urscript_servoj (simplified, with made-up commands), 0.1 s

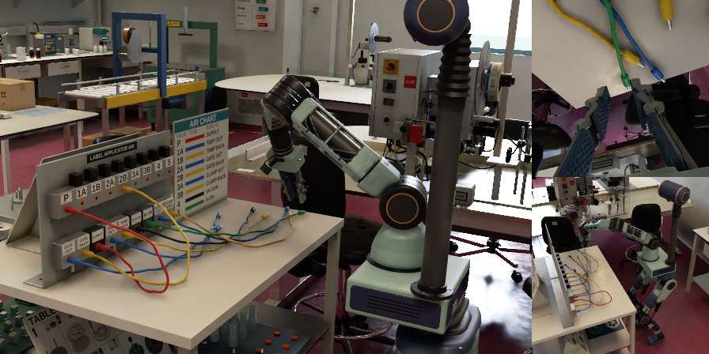R joints -12 51 -64 95 29 44 44, 468 -389 82, -6 -47 -88, 99 -12 0, 30. Torso joints 317. Base. Camera -333 1477 678, 42 -87 -26, -89 -45 3
servoj([-0.2129, 0.8973, -1.1211, 1.6559, 0.5034, 0.7755, 0.7712])
rq_move(200)
set_torso([0.317])
set_base([0.000, 0.000, 0.0000])

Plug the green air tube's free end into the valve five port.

servoj([-0.1827, 0.9367, -1.1166, 1.6341, 0.5337, 0.7802, 0.7821])
